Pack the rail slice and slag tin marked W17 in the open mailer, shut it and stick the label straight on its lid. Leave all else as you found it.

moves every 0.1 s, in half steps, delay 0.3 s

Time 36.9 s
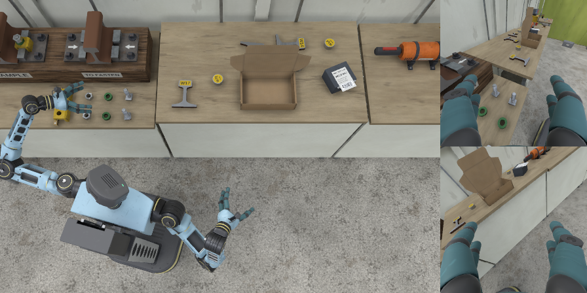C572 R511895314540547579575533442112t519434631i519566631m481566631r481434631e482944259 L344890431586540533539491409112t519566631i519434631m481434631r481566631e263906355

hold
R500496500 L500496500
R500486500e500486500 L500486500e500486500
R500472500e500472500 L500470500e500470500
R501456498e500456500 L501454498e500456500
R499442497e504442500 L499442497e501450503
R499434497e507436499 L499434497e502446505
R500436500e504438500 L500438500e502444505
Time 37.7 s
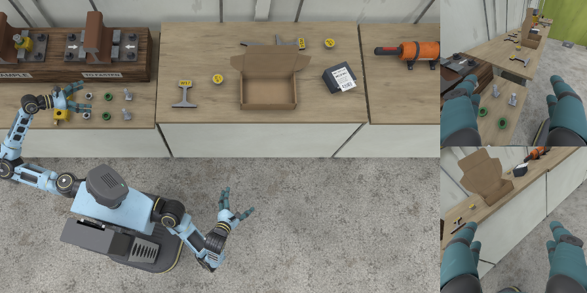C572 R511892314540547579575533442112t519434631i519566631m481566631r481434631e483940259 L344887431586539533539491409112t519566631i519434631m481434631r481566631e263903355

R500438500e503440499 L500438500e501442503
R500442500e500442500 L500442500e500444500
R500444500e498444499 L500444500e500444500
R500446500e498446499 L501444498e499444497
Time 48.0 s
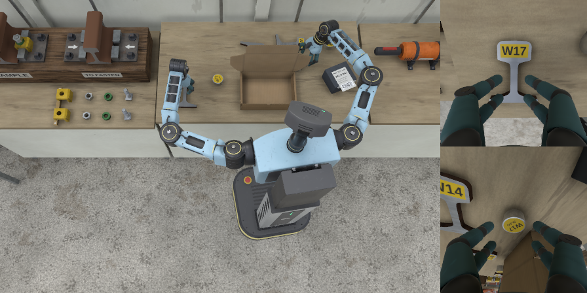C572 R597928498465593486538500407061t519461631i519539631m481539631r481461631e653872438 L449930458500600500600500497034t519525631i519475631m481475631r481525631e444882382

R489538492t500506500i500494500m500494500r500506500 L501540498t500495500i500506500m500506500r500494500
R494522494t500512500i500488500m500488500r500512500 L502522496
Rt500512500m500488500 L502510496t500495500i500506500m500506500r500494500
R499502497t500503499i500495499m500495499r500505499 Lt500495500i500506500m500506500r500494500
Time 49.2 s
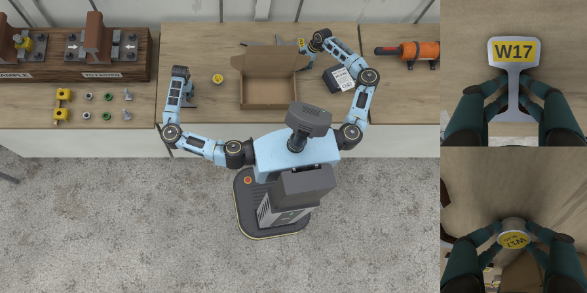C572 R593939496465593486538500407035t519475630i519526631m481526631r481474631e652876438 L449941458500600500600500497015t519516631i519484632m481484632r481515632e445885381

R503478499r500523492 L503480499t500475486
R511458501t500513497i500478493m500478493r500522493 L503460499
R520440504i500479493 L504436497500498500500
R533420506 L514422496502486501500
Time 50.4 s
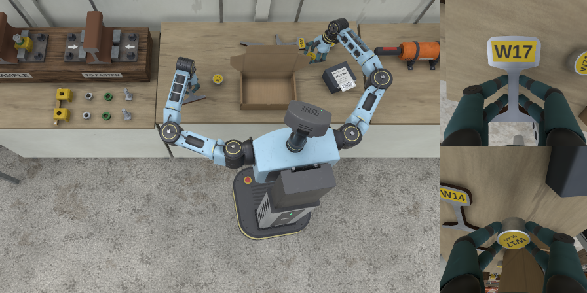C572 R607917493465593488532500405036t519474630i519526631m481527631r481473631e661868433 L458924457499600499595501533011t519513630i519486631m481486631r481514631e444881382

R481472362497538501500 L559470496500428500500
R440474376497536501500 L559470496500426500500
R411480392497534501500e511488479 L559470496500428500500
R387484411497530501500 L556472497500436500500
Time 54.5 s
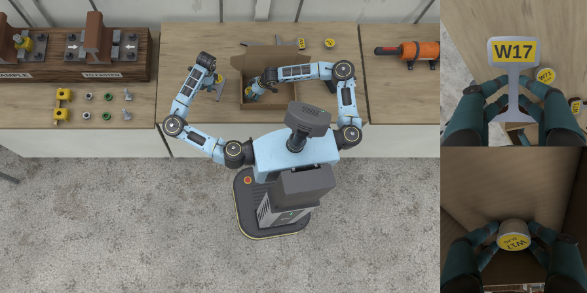C572 R532939458464593509474499404047t519468630i519532631m481532631r481468631e625868444 L480915456500600499532501595011t519513630i519486631m481486631r481514631e448880390

R503442499
R502406496t500501500
R505384496502502501500t500505500i500495500m500495500r500505500
R515388492502506501500
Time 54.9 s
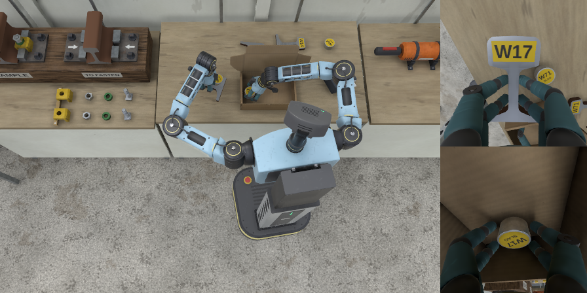C572 R532936459464593509473499404052t519465631i519534631m481533631r481467631e626866444 L480915456500600499532501595011t519513630i519486631m481486631r481514631e448880390

R532406488503510504500t500505500r500505500 L506494497
R566428483503518504500t500504499i500495499m500495499r500505499 L529494497
R600444479503524504500t500509498i500487497m500487497r500514497e598464474 L556494497502498501500
R628454478501528503500t500503500i500496500m500496500r500504500e618472464 L590494494502496501500
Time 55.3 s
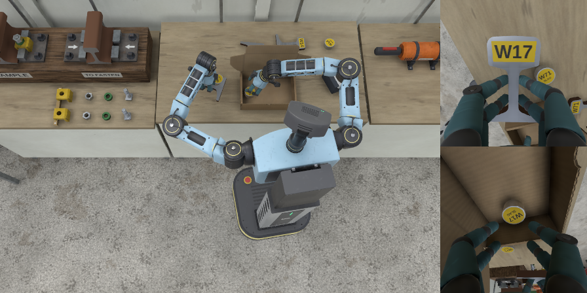C572 R533918458463592512471500404044t519470631i519530631m481530631r481471631e630859442 L480915456501600499532501595011t519513630i519486631m481486631r481514631e448880390

R641460479499528502500t500499501i500502501m500503501r500497501e628480453 L615494494502492501500e528496549
R645464485499528502500t500496501m500506502 L633496495500488500500e539490558
R645466492498528499500 L640496494500486500500e549488565
R646468500499528497500 L643496496500484500500e558476570
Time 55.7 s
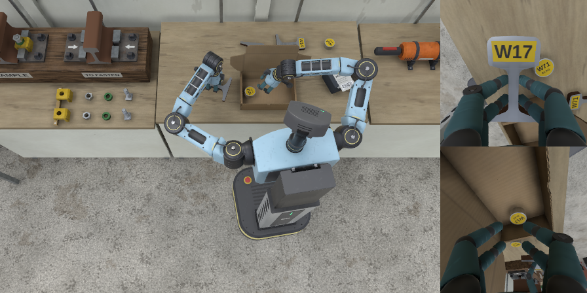C572 R551910455463591518457501410033t519475631i519524630m481524630r481477630e648853437 L492915456500600500530500595011t519513630i519486631m481486631r481514631e451880395

R647468507499528497500 L646494495500482500500e569474574
R646470516500528496500 L645494497502480501500
R644470524502528496500 L645494497502478501500
R642470532505530496500 L645494497500478500500
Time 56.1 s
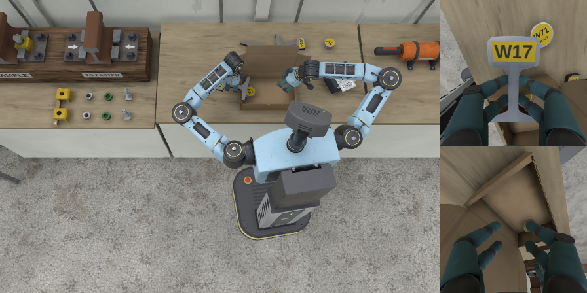C572 R575904455467591524444501417039t519472631i519527631m481528631r481472631e668855425 L515915456500600500521500598011t519513630i519486631m481486631r481514631e460877406

R638472539507530495500 L642494498501480498500
R635474544510528494500 L641496497501482498500
R632474546510526494500 L635496498501484498500
R611478542512522495500 L615498498501488498500
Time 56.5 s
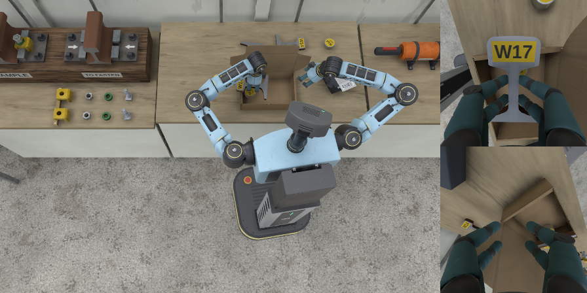C572 R595900460471591529433502426039t519472631i519528631m481528631r481472631e679859414 L536915456499600500511500599011t519513630i519486631m481486631r481514631e471875415

R587484533512516495500 L589496500t500476487i500539473m500539473
R553490520 L553496499503496499500
hold
hold
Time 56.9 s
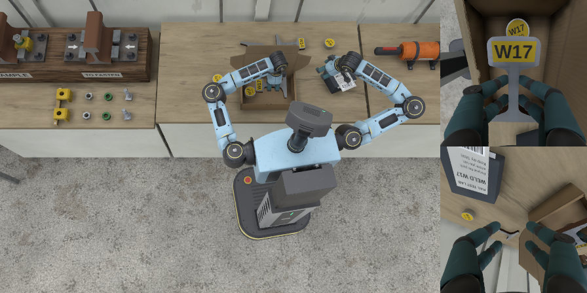C572 R618896468478589539423508437039t519472631i519528631m481528631r481472631e688866401 L559916456499600500502500600011t519513630i519486631m481486631r481514631e491874424

R501498498 L501494498500500500500
R501498498500502500500
hold
hold
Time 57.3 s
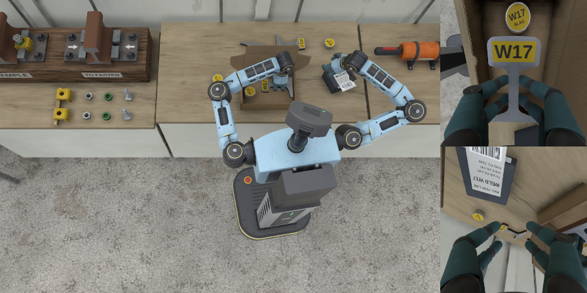C572 R621895470480589541422511439039t519472631i519528631m481528631r481472631e689867400 L562916456499600501501499600011t519513630i519486631m481486631r481514631e494874424

R497498496
hold
hold
hold
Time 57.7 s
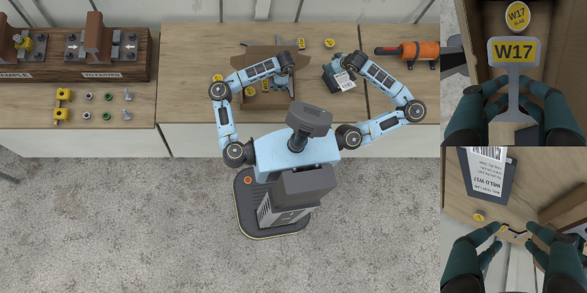C572 R621895470480589541421510439039t519472631i519528631m481528631r481472631e689867400 L562916456499600500501500600011t519513630i519486631m481486631r481514631e494874424

hold
hold
R496498498 L495494497
R495498497
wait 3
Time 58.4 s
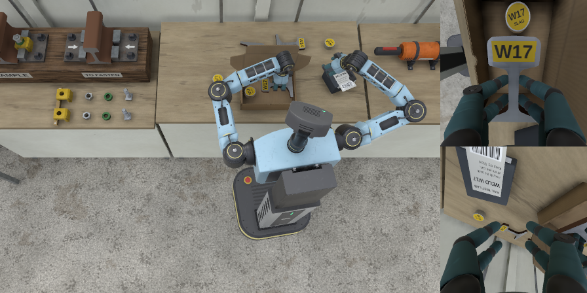C572 R621895470480589541421510439039t519472631i519528631m481528631r481472631e688867400 L562916456499600500501500600011t519513630i519486631m481486631r481514631e494874424

hold
L497518505
L498544512
L498576512
L499596506
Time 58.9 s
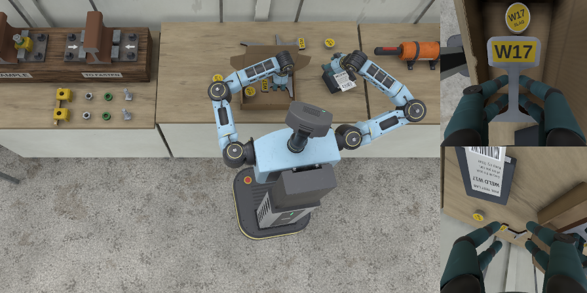C572 R621895470480589541421510439039t519472631i519528631m481528631r481472631e688867400 L562916456499600500501500600011t519513630i519486631m481486631r481514631e494874424

L497596501
L497584496
L497564496
L497550496t500482491i500531481m500531481r500470482
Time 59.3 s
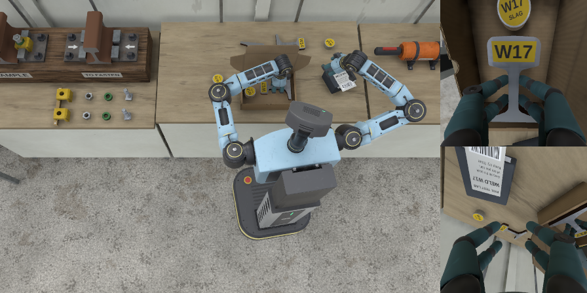C572 R621895470480589541421510439039t519472631i519528631m481528631r481472631e688867400 L562931458499600500501500600011t519514630i519486631m481486631r481514631e494881424

L499530497t500494498i500512496m500512496r500489496
Lt500501500i500499500m500499500r500501500
Lt500503500i500497500m500497500r500503500
Lt500504500i500495500m500495500r500504500
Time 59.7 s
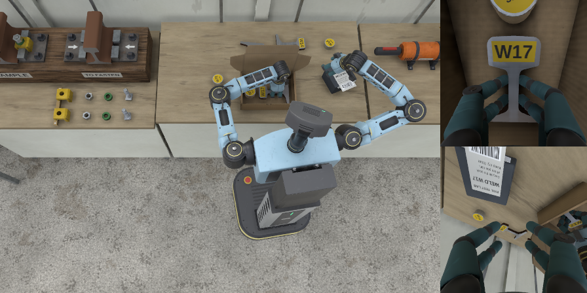C572 R621895470480589541421510439039t519472631i519528631m481528631r481472631e688867400 L562941458499600500501500600012t519514630i519486631m481486631r481514631e494885424

Lt500506500i500493500m500492500r500506500
Li500492500m500491500r500507500
Lt500503500i500492500m500492500r500507500
R498498499500498500500t500505500i500495500m500495500r500505500 L498496499m500493500r500506500
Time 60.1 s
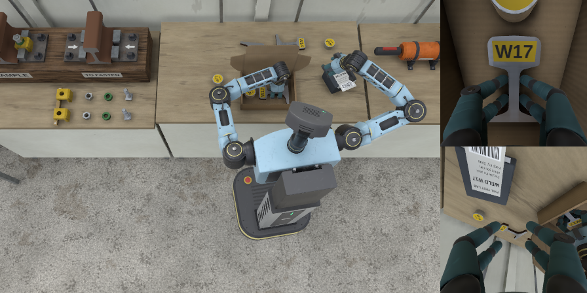C572 R621895470480589541421510439039t519472631i519528631m481528631r481472631e688867400 L562941458499600500501500600020t519519631i519482631m481483631r481518631e494885424

R493500505500490504500 L498474499i500495500
R489502512501478510500t500505500i500495500m500494500r500505500 L498444499t500498500i500503500m500502500r500497500
R484504516503466515500i500498500m500498500r500502500 L499406497t500494499i500511498m500511498r500489498
R483506518506458519500t500506498i500491497m500490497r500510497 L496380495501500498500t500498500i500503500m500503500r500497500
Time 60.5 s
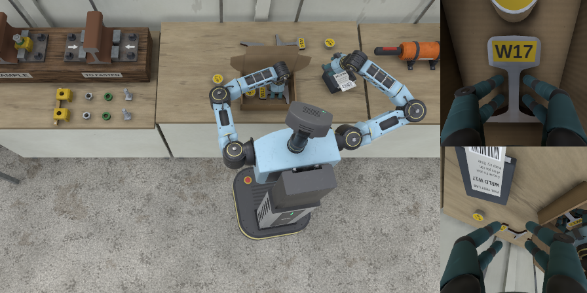C572 R620895470479589541422510438033t519475631i519525631m481525631r481475631e688867400 L562940458499600500501500600031t519522631i519475631m481475630r481524631e494885424

R482506517506460519500t500503500i500497500m500498500r500503500 L487376491510500490500
R483508514507468517500t500506498i500491497m500490497r500509497 L470384484519500478500i500499501m500499501r500502501
R486504508505480512500t500498501i500502501m500501501r500498501 L443394476523500462500i500500501
Rt500499501m500503501 L414398469520498450500m500501501
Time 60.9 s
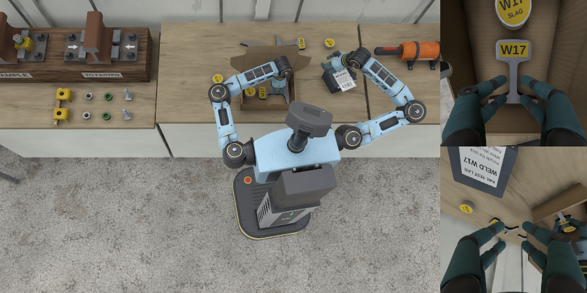C572 R618896473462585536436504423022t519481630i519518630m481518630r481482630e689869399 L562923458501600502501498600023t519519630i519480630m481480630r481519630e492878424

Ri500504502 L393400471515498442500
L381404476508498439500
Rm500501500 L377406488503500436500
L376408501497498435500
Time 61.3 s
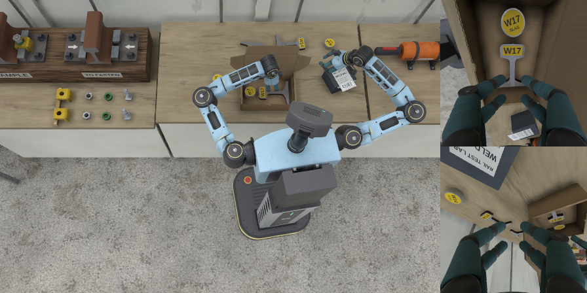C572 R616897474455583534443503418023t519480631i519519630m481519631r481481631e689870399 L551906455525596514498486599023t519520631i519480631m481480631r481520631e471876415

L379410518495498434500
L379412534495496434500
L386416552495496434500
L391420566496496436500
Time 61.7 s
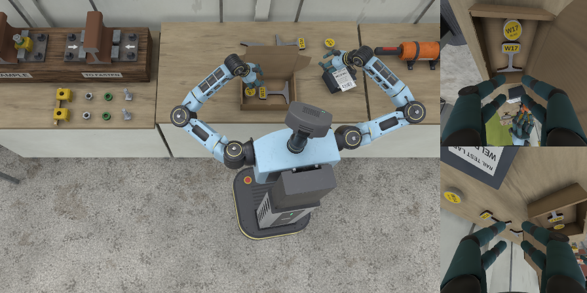C572 R616897474455582534443503418024t519480631i519520631m481520631r481480631e689870399 L532891454557581515492488599023t519520631i519480631m481480631r481520631e453881397

L398428579500496441500
L406436585504496447500
L421450578504496459500
L441464563505498471500
